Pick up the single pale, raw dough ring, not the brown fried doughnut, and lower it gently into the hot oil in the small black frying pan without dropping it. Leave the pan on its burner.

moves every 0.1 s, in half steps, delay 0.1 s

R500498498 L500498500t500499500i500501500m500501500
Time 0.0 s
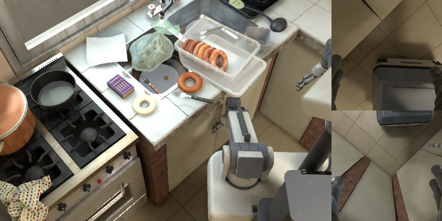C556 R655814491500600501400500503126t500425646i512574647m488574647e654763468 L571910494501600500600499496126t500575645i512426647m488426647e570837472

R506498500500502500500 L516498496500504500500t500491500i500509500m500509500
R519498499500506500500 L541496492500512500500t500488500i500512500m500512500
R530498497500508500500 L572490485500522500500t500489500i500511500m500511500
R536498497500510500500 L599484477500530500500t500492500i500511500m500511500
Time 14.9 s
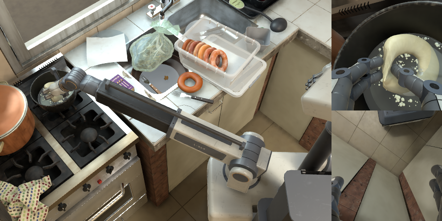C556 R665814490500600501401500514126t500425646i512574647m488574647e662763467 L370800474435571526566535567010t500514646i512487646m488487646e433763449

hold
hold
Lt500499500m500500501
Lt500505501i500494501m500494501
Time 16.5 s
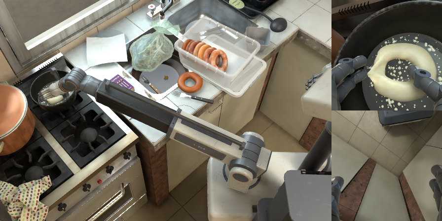C556 R665814490500600501401500514126t500425646i512574647m488574647e662763467 L370800474435571526566535567059t500539645i512463646m488462647e433763449

L512468501
L520456501
L527448499
L539430493
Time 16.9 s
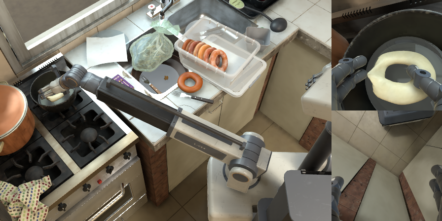C556 R665814490500600501401500514126t500425646i512574647m488574647e662763467 L373795474435571526566535567060t500539645i512463646m488462647e435758449

L552416488
L566412484
L575418480
L581428475
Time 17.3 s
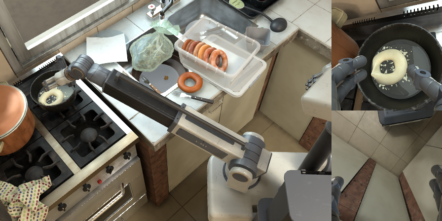C556 R665814490500600501401500514126t500425646i512574647m488574647e662763467 L383779472435571526566535567060t500539645i512462646m488462647e444745447

L577440472
L564456475
L546470481
L525484490
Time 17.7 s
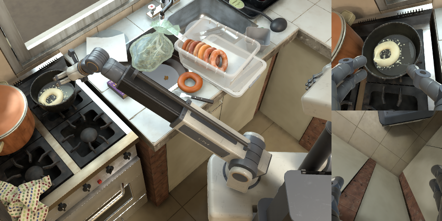C556 R665814490500600501401500514126t500425646i512574647m488574647e662763467 L399767467435571526565535567060t500539645i512462646m488462647e459735442

hold
hold
L500496500
hold
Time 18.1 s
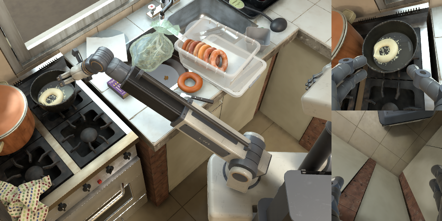C556 R665814490500600501401500514126t500425646i512574647m488574647e662763467 L402765466435571526566535567060t500539645i512462646m488462647e462734441

hold
hold
hold
hold
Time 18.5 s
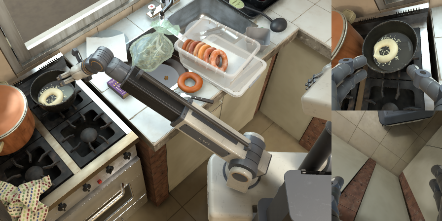C556 R665814490500600501401500514126t500425646i512574647m488574647e662763467 L402765466435571526566535567060t500539645i512462646m488462647e462734441

hold
hold
hold
hold
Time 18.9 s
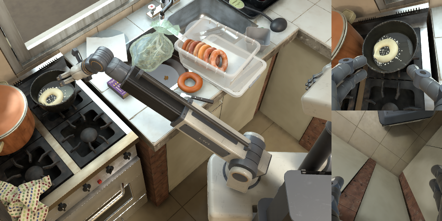C556 R665814490500600501401500514126t500425646i512574647m488574647e662763467 L402765466435571526566535567060t500539645i512462646m488462647e462734441

hold
hold
hold
hold
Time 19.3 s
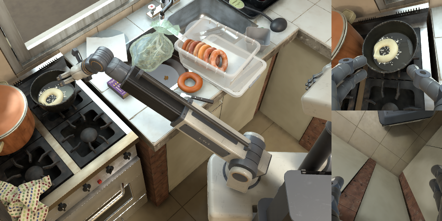C556 R665814490500600501401500514126t500425646i512574647m488574647e662763467 L402765466435571526566535567060t500539645i512462646m488462647e462734441

done
